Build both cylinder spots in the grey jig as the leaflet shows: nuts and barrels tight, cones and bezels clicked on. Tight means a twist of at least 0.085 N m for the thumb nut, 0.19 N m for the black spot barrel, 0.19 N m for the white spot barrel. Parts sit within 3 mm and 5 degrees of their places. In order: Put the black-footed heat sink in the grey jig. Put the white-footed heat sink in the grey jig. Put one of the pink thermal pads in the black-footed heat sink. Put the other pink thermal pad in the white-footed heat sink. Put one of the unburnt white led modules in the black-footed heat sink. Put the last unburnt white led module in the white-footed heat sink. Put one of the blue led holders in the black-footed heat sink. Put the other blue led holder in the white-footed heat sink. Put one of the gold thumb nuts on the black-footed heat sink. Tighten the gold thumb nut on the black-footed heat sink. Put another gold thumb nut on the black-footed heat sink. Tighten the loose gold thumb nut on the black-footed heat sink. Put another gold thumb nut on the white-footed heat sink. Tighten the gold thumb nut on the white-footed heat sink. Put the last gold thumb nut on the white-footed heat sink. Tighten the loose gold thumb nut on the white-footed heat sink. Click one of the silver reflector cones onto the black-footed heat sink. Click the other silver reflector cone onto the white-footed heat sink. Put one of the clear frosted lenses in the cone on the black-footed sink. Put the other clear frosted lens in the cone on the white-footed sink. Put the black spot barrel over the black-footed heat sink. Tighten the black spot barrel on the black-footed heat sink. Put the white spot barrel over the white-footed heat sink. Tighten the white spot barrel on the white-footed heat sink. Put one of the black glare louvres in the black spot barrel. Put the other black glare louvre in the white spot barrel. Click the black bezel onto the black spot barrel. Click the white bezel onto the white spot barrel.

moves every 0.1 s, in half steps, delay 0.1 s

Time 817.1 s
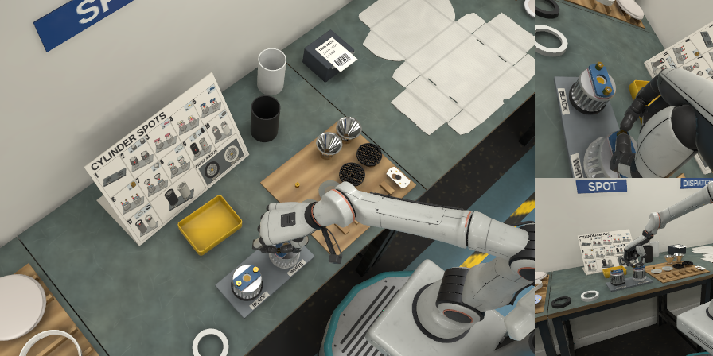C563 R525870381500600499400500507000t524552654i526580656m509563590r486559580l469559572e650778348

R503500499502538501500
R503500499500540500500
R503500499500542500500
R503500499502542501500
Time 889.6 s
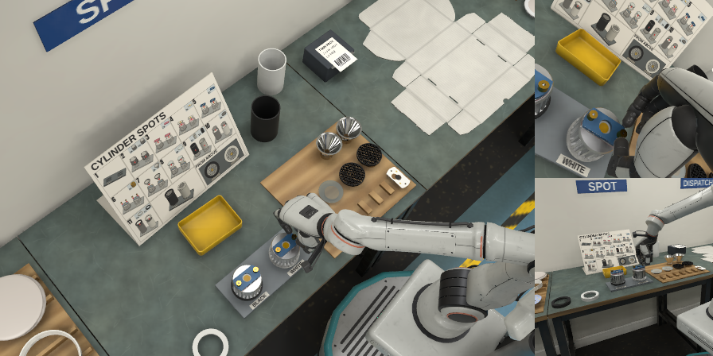C563 R536869391502600499431502572008t525546655i525588657m509562605r486557594l470555585e659779348

R501498503500460504500
R501498503499458502500
R501498503499458502500
R499498502499460502500
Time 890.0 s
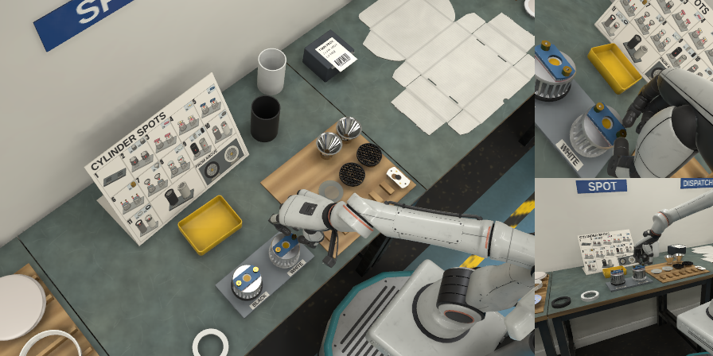C563 R536869391501600500411501545008t525546655i525588657m509562605r486557594l470555585e660780345

R499500502497460501500
R499500502497460501500
R499498502497458501500
R499498502497454501500
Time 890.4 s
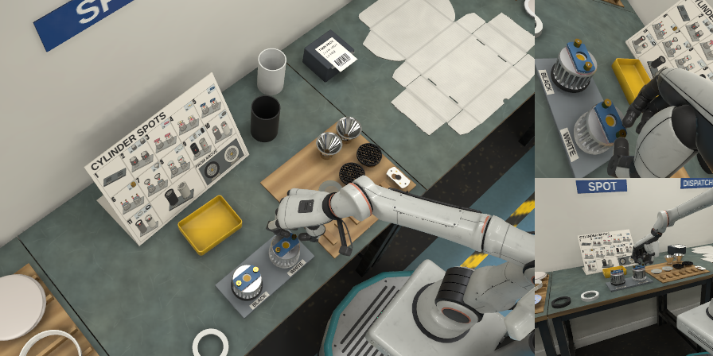C563 R535869391501600500401501515008t525546655i525588657m509562605r486557594l470555585e656779344

R497498501497450501500
R497498501497448501500
R498500499498442499500
R500500500496434498500
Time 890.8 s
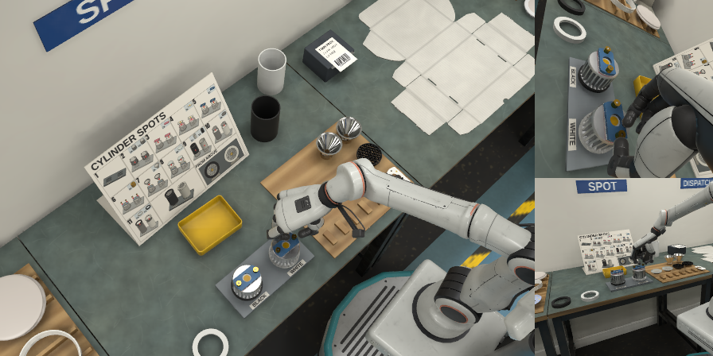C563 R534869391500600501403500477008t525546655i525588657m509562605r486557594l470555585e648778347

R498500499496424498500
R498500499496416498500
R499500497496410498500
R501500498497410496500
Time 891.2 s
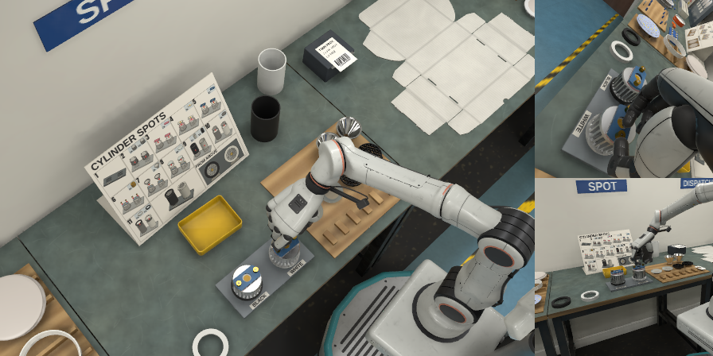C563 R534868391499600501431500428008t525546655i525588657m509562605r486557594l470555585e634778358

R501504498497422496500
R501508498497446496500
R500508500497472496500t500505500i501495500
R500502500499490497500
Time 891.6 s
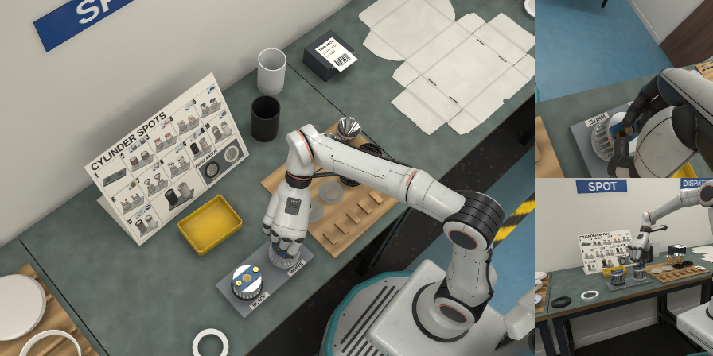C563 R534869390498600500480500402008t525546655i525588657m509562605r486557594l470555585e620782367

R503500499i501495500
Rt499503500i500495500
R503498499t500498500i500495500
Rt500501498i500498498m500500499r500500499l500500499
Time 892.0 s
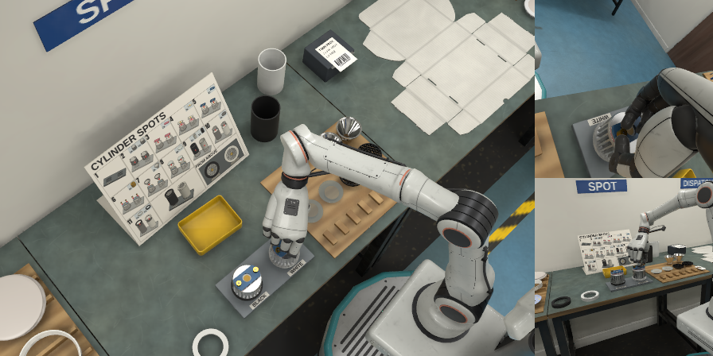C563 R534870390499600500484500401000t524550655i526582657m509562605r486557594l470555585e618783368

Rt501505497i501496497m500500496r500500496l500500497
Rt501509496i501494496m500500495r500500496l501500496
Rm500500495r500500496l501501496
Rt501508497i501492497m500500495r500500496l501501496
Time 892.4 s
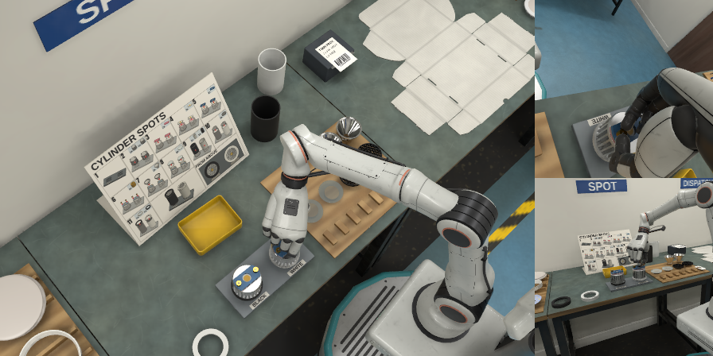C563 R534870390499600500484500401000t524551654i526580656m509562601r486557591l470555582e618783368

Rm500500496r500500496l501501496
Rt501508497m500500496r500501496l501501497
Rm500500496r500501496l500501497
R502500501500516500500m500500496r499501496l500501497
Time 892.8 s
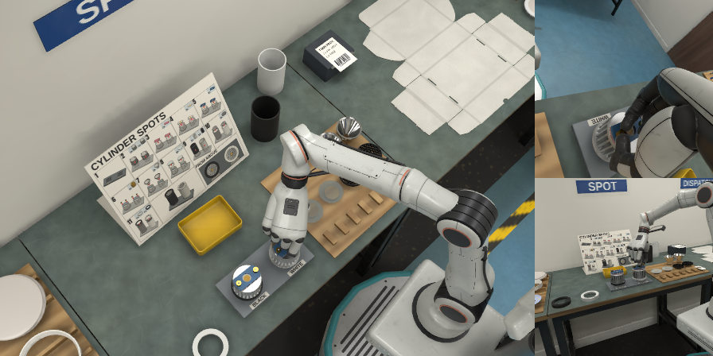C563 R534870390499600500484500401000t524552654i526580656m509562596r486557586l471557577e618783368

R504500502499552502500m500500496r499501496l500501497
R504498502499580502500
R505498503499588502500m500502498r500502498l500501498
R505498503501588503500
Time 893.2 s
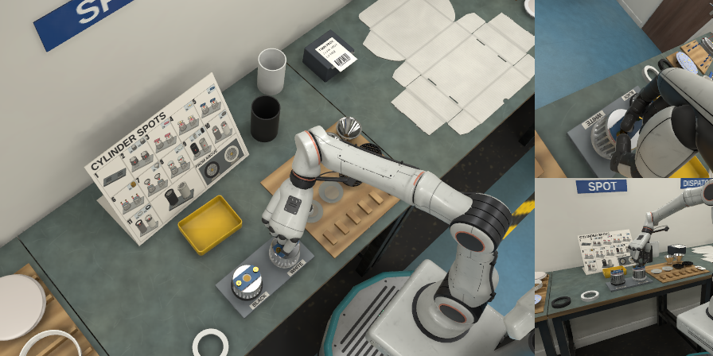C563 R534870390500600499452499412000t523552654i526579656m510562591r486558581l470558573e626780364

R506498501501588503500
R504498500503582504500m500500499r499502499
R504498500503570504500
R504498500503562504500
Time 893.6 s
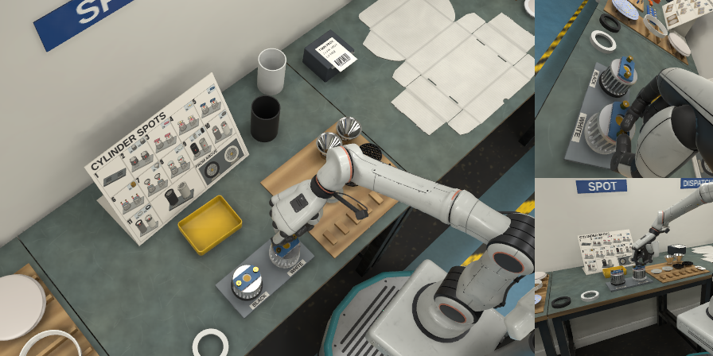C563 R534870391501600498409500459000t523552654i526579656m510564589r486560580l469559572e642778352

R504500500503556504500
R503500499503550504500
R503498499503544504500
R503500499502542501500
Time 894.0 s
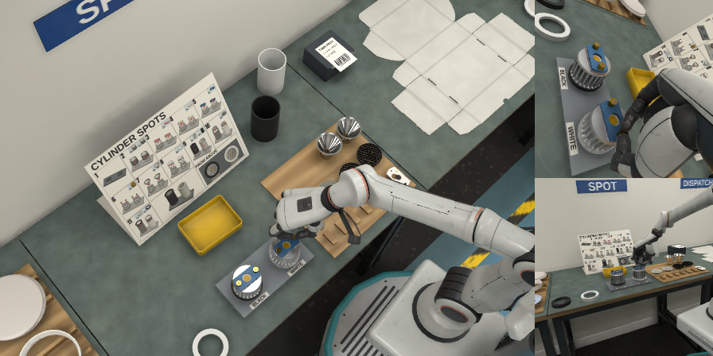C563 R535870391500600498400500501000t523552654i526579656m510564589r485561580l469559572e653779345

R503500499502542501500
R503500499502540501500
R503500499502538501500
R501500498500538500500
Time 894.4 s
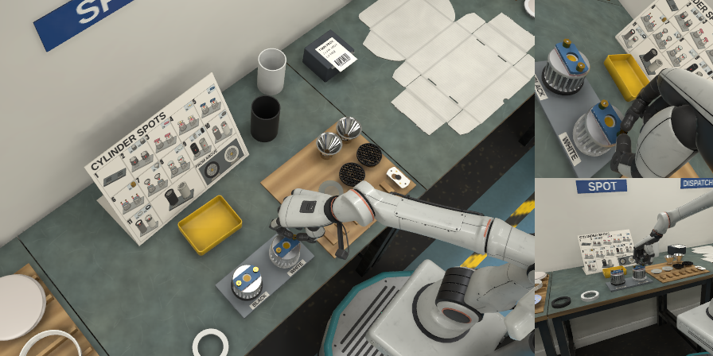C563 R535870391499600499406500533000t523552654i526579656m510564589r485561580l469559572e659780343

R501500498500540500500
R503500499501542498500
R503500499501546498500
R501500498501548498500t504508497
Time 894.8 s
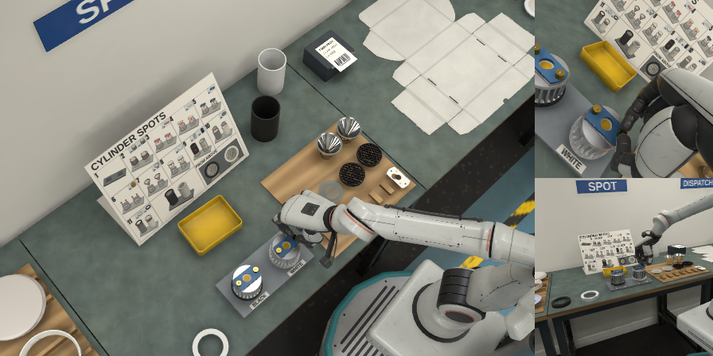C563 R536870391499600498420500560000t523552654i526579656m510564589r485561580l469559572e661780345

R501500498501552498500
R501500498501566498500
R499500497501580498500
R499500497502586496500
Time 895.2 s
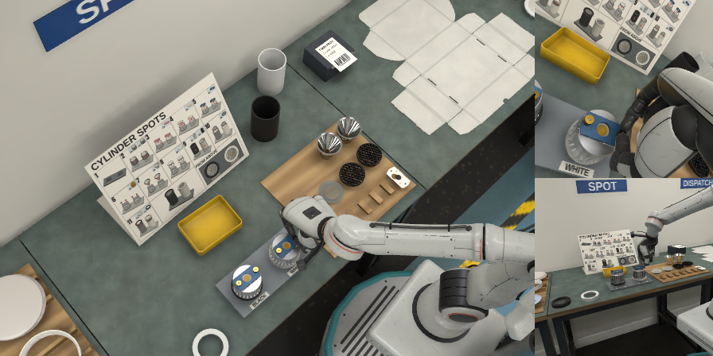C563 R536870391498600498453501588000t525552654i526580656m510564589r485561580l469559572e656779349

R499502497500588496500
R499502497500588496500t502509497i502491496
R499502497500582496500
R499502497499552497500
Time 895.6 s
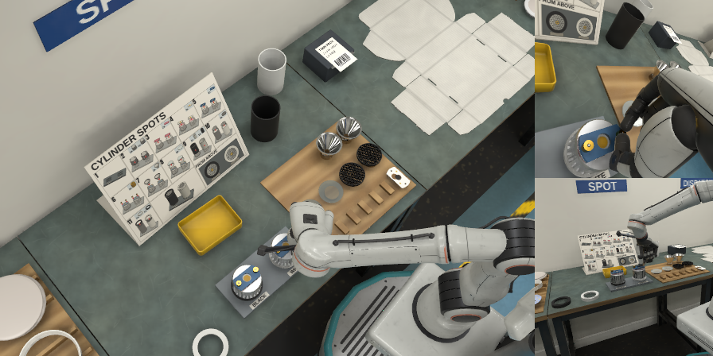C563 R536870390498600499517501598000t525552654i526580657m510564589r485561580l469559572e637778352

R500502500499518497500t501506497i501493496
Rt500502499i500497499
Rt500499500i500501500
Rt501498500i500501500
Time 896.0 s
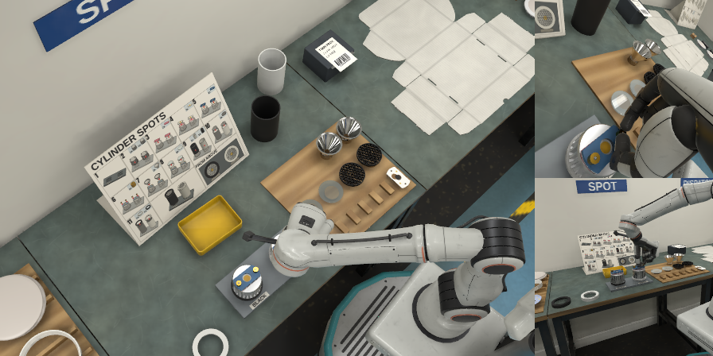C563 R536870390498600500540501592000t524552654i526580657m510564589r485561580l469559572e628779352

Rt501498500i500501499
Rt501497500i500502499
Rt500495500i499506500m500499503r500499502l500499502
Rt499496500i499506500m500499508r501496504
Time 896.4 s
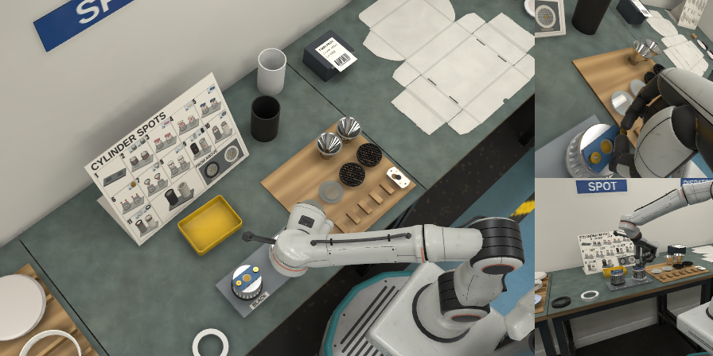C563 R536870390499600499539501592002t525550654i526583656m510564589r485561580l469559572e628779352

Rt499498500i499503500m500497510r500498508l501497507
Rm499499510r500499506l501498505
Ri500499500m499500508r500500504
Rm500500503r500500503l501500502
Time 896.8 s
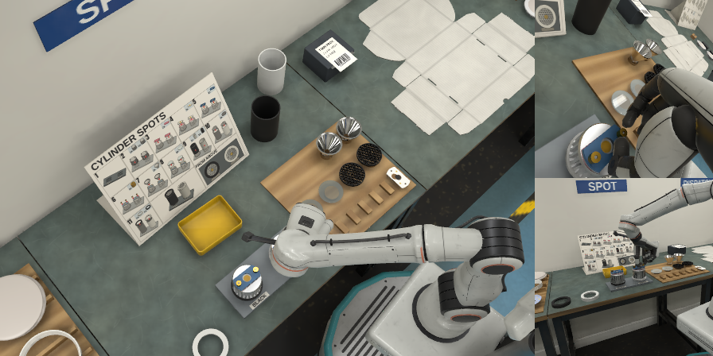C563 R536870390499600499539501592007t524546654i525588657m509561600r486558587l469556578e628779352

Rm500501503r500500503l501500502
Rr500500503l500500502
Rr500500503l500500502
R502498501500498500500r500500503l500500502
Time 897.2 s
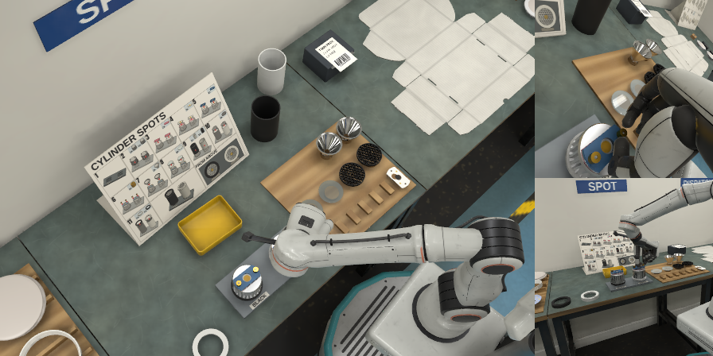C563 R536870390499600499539501592007t524546654i525588657m509562604r486557591l469556581e628779352

R502494501501486498500l501500503
R501492503499468497500
R501492503498442499500
R503496504499420502500
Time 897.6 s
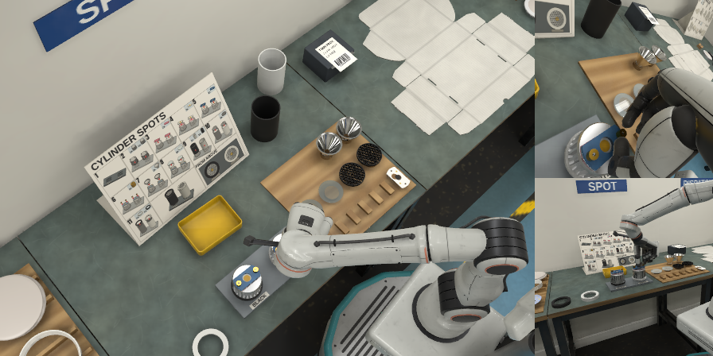C563 R536870390501600499528501596007t524546654i525588657m509562605r486557594l470556584e631778352

R503496504499410502500
R503496504500410504500
R501496503500422504500
R502496501500432504500
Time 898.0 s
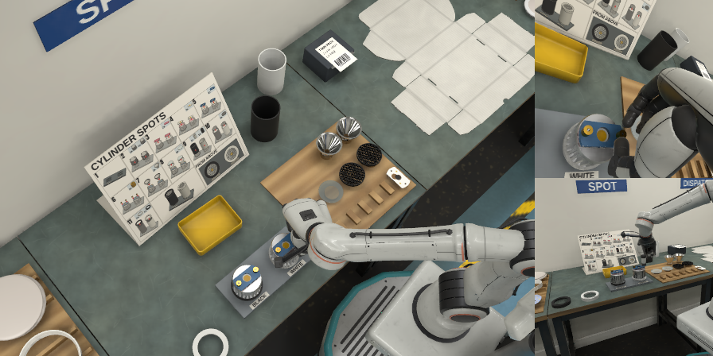C563 R536869391502600499464502593007t524546654i525587657m509562605r486557594l470556584e651778351

R502498501498438504500
R501496503498448504500
R499496502500456504500
R501498503500458504500
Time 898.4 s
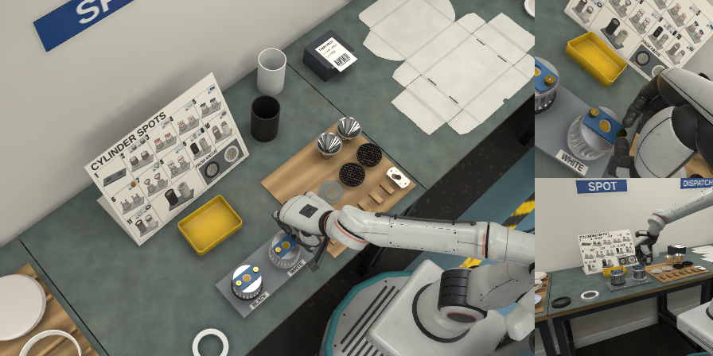C563 R536869391502600499425502566007t524546654i525587657m509562605r486557594l470556584e659780347

R501498503498458504500
R501498503499458502500
R499498502499460502500
R499498502497460501500
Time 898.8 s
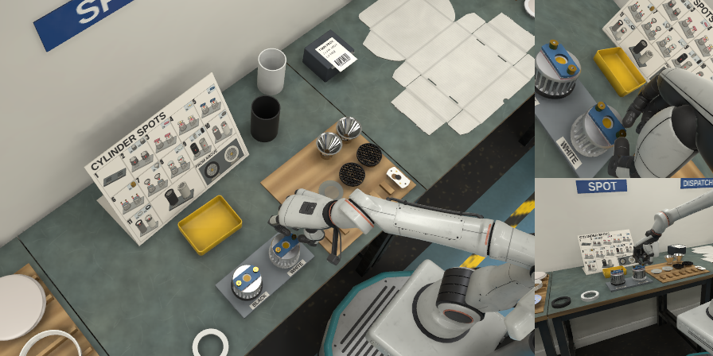C563 R535869391501600500408501538007t524546654i525587657m509562605r486557594l470556584e660780344

R499498502497460501500
R499500502497458501500
R499500502497454501500
R497498501497450501500
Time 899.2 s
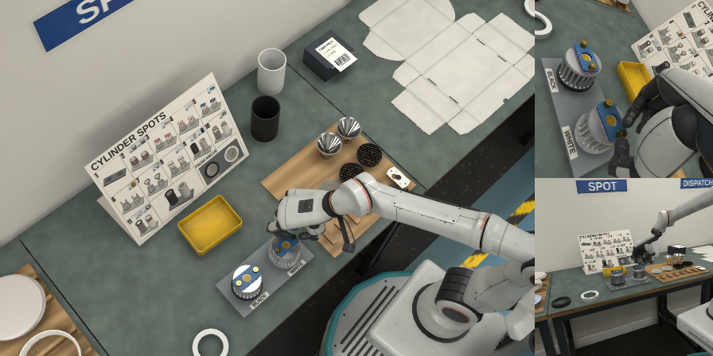C563 R535869391501600500400501507007t524546654i525587657m509562605r486557594l470556584e655779344

R497498501497448501500
R498500499497442501500
R498500499496434498500
R498498499496426498500
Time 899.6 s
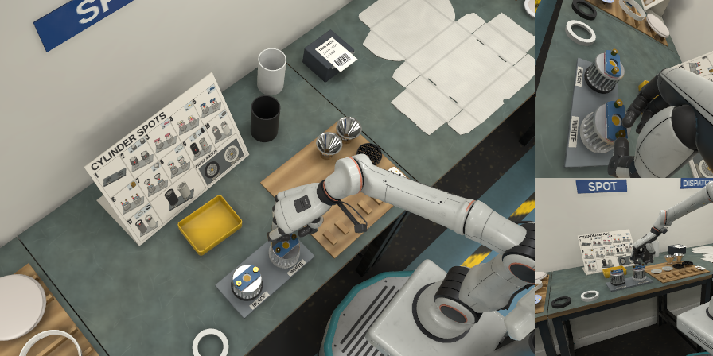C563 R534869391500600501406500467007t524546654i525587657m509562605r486557594l470556584e646778349

R498500499496418498500
R498500499496412498500
R499500497497408496500
R501502498497418496500
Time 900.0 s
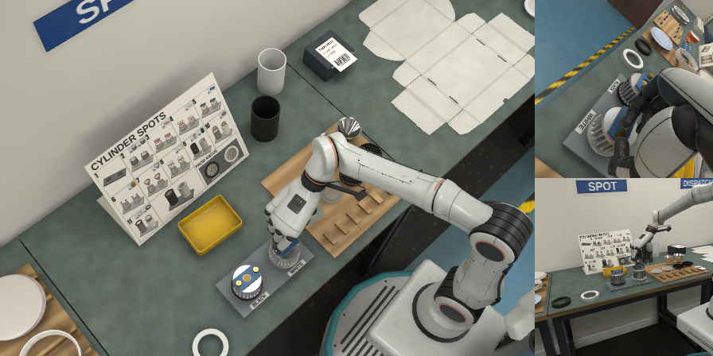C563 R534869391499600501442500419007t524546654i525587657m509562605r486557594l470556584e630779361

R501506498497444496500
R501508498498470499500
R503504499498488499500
hold
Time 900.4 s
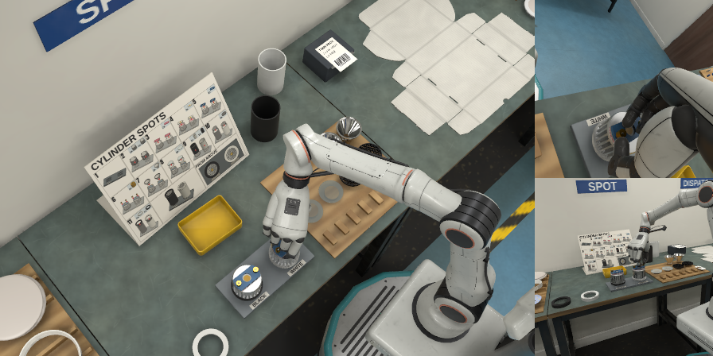C563 R534870390498600500483500401007t524546654i525587657m509562605r486557594l470556584e619782367

R502498501
Rt500504500i500495500
Rt500505500
Ri501495500
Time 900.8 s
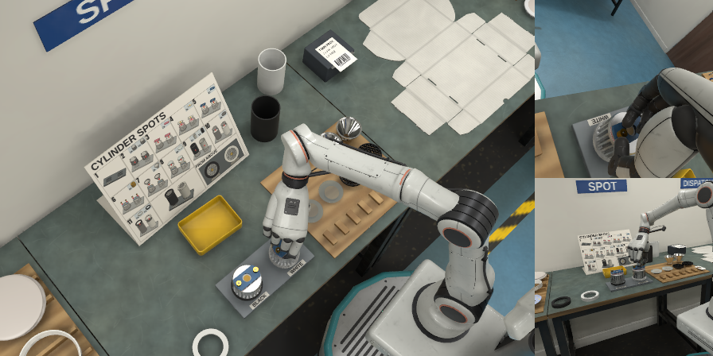C563 R534870390498600499484499401006t524547654i525586657m509562605r486557594l470556584e618783368

Rt500503500i501495500
Rt500498500i501494500
Rt500500499i500498498
Rt501504497i501496496m500500496r500500496l500500497
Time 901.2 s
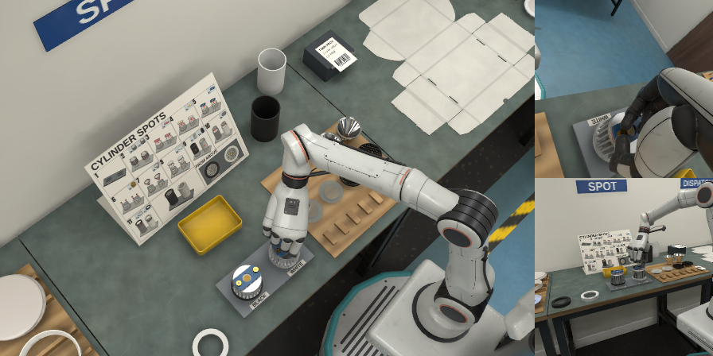C563 R534870390499600499484499401000t524550655i526581658m509562605r486557594l470556584e618783368

Rt501509496i501494495l501500496
Rm500500495r500500496l501501496
Rt501508497i501493497m500500496r500500496l501501496
Rm500500496r500500496
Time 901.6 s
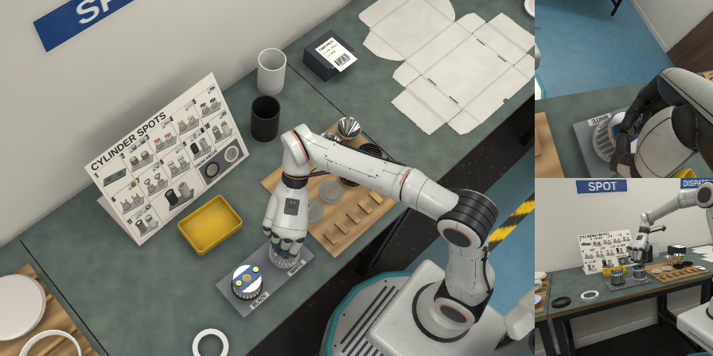C563 R534870390499600499484499401000t524551653i526580655m509562601r486557590l470556580e618783368

Rm500500496r500501496l500501497
Ri501493497m500500496r500501496l500501497
R503498499500514500500t501508497m500500496r499501496l500501497
R502498501500548500500i501492497m500500496r499501496l500501497
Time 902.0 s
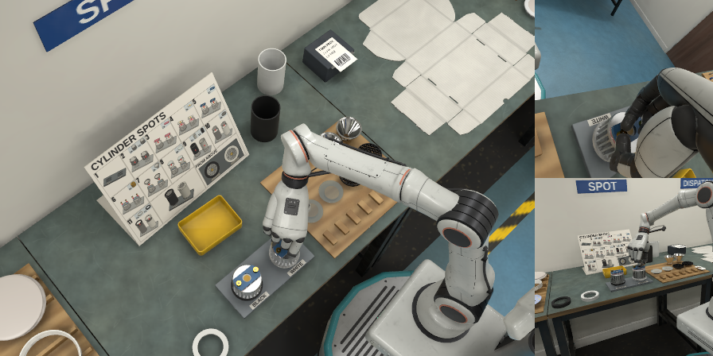C563 R534870390499600499484499401000t524552653i526580656m509562595r486558584l470558576e618783368

R504498502500576500500m500501496l500501497
R504498502499588502500m500501497r500502498l500501498
R504498502501590503500
R505498503501586503500
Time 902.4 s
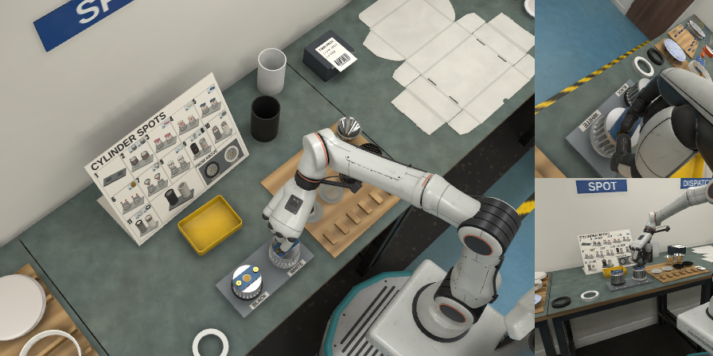C563 R534870390500600499439499421000t523552654i526579656m509563590r486559580l469559573e629779361

R505498503501582503500t503508497m500501499r499502499
R506498501503572504500
R504498500503564504500
R504500500503558504500
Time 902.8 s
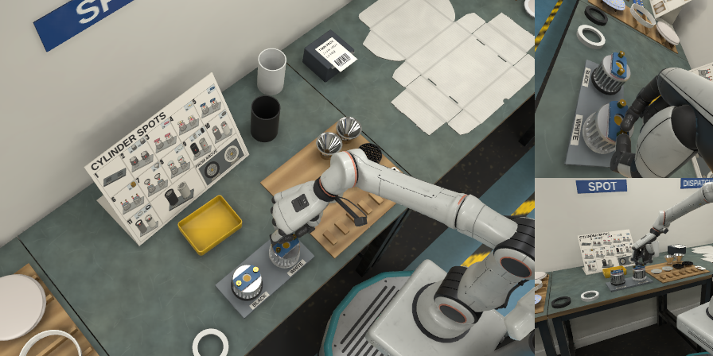C563 R534870391501600498405500469000t524552654i526579656m509564589r485561579l469560572e645778349

R504500500503550504500
R503500499504544502500
R503500499502542501500
R503500499502542501500
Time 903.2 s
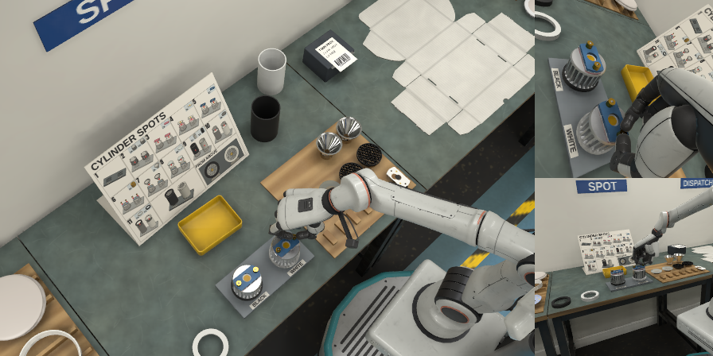C563 R535870391500600499400500509000t524552654i526579656m509564589r485561579l469560572e655779344

R503500499502540501500
R503500499502540501500
R503500499502540501500
R503500499500538500500
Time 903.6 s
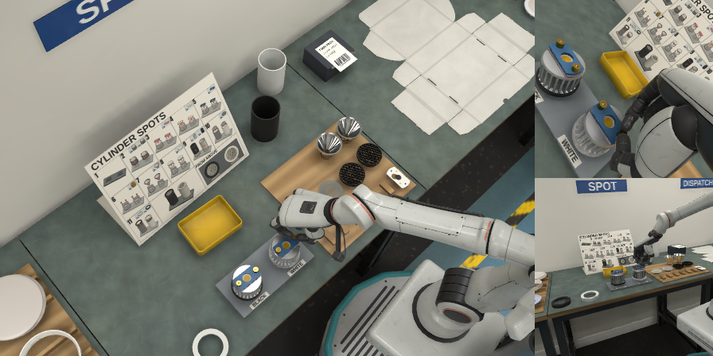C563 R535870391499600499408500539000t524552654i526579656m509564589r485561579l469560572e660780344

R501500498500540500500
R501500498501546498500
R501500498501548498500
R501500498501550498500
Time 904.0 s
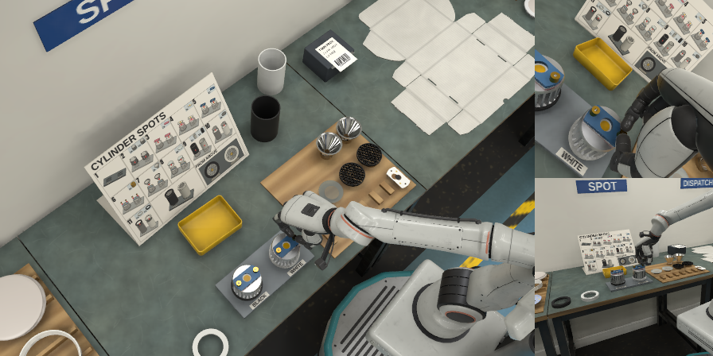C563 R536870391499600498425500567000t524552654i526579656m509564589r485561579l469560572e661780346

R501500498501564498500
R501500498501580498500
R501500498501588498500
R499500497499588497500
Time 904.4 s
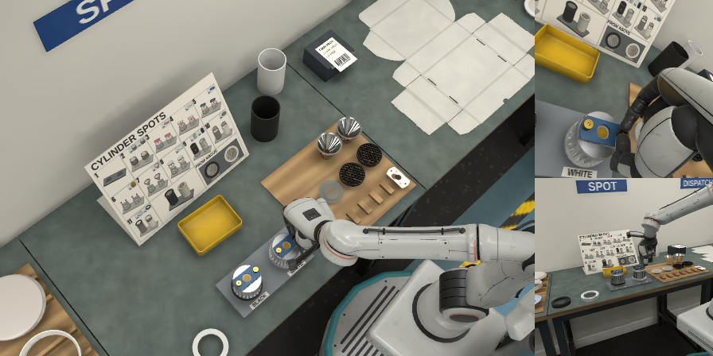C563 R536870391498600499466500594000t524552654i526579657m509564589r485561579l469560572e653778350

R499502497500588496500t502509496i501492496
R499502497500584496500
R499502497499554497500
R500502500499520497500t502507497i501493497
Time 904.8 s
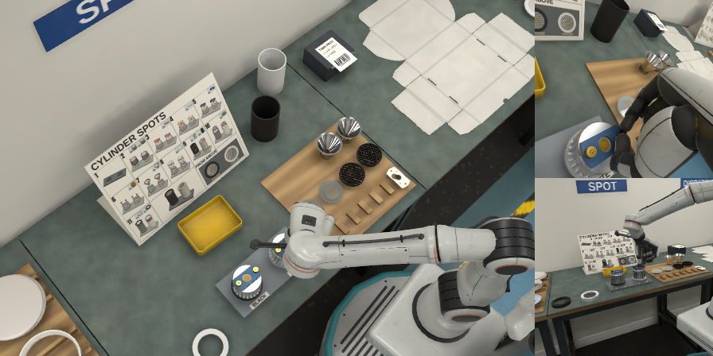C563 R536870390498600500532501595000t524552654i526579657m509564589r485561579l469560572e632778352

Rt501503499i501497499
Rt500499500i500501500
Rt500498500
Rt500497500i500501499
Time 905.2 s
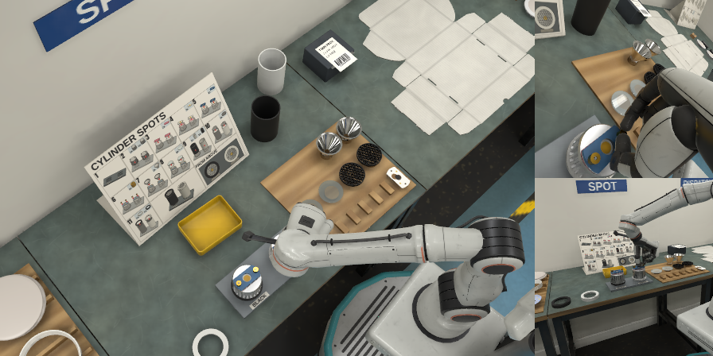C563 R536870390498600500540501592000t524552654i526581657m509564589r485561579l469560572e628779352

Rt500497500i499502499
Rt500495500i499506500m500499502r500499501l500499501
Rt500497500i499506500m500499508r501497504l501498505
Rm500497511r501495506l500498504
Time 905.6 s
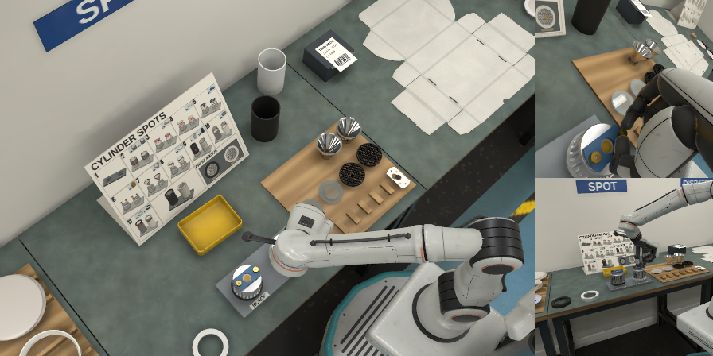C563 R536870390499600500540501592005t524548654i525584656m509564589r485561580l469559572e628779352

Rt500500501i500501500m500498510r500498509l501498507
Ri500499500m500500508
Rm500500503r500500503l500500504
Rm499501503r500500503l500500502
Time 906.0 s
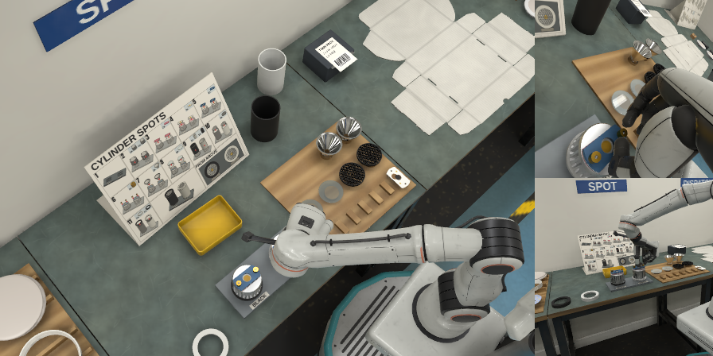C563 R536870390499600500540501592007t524546655i525588657m509561602r486557589l469556580e628779352

Rr500500503l501500502
Rr500500503l501500502
R502498501500498500500m500500501r500500502l501500502
R502494501499486497500l500499501
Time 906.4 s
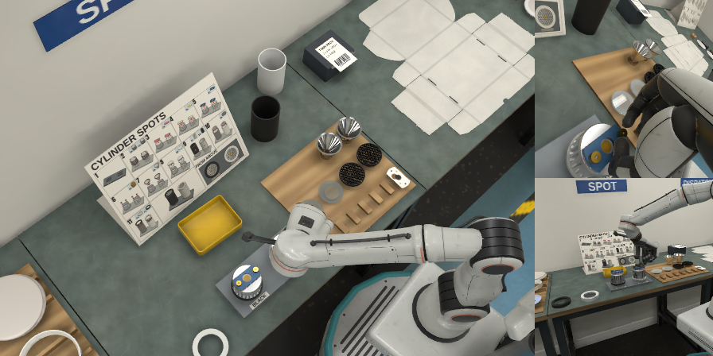C563 R536870390499600500540501592007t524546655i525588657m509562604r486557593l470556583e628779352

R502492501499470497500l500499501
R503492504500444500500
R503494504500420500500
R503496504499412502500
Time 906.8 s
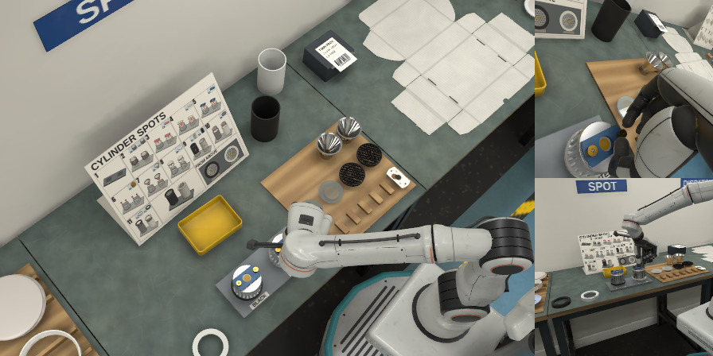C563 R536869390501600499516501599007t524546655i525588657m509561605r486557594l469555584e635778352

R501498503498410504500
R501496503500420504500
R501496503500430504500
R502496501498438504500
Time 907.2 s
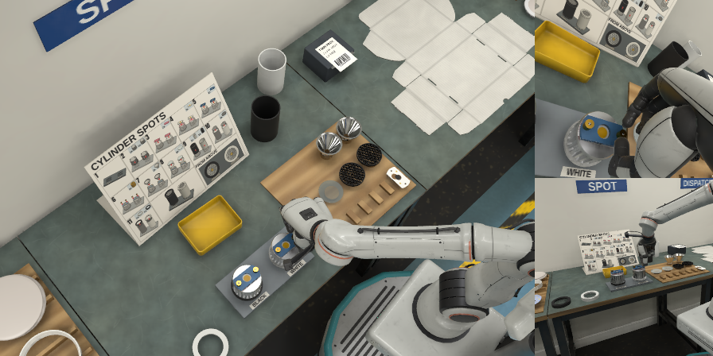C563 R536869391502600499452502588007t524546655i525588657m509561605r486557594l469555585e654779350

R501496503498446504500
R501496503500456504500
R501498503500458504500
R501498503498458504500
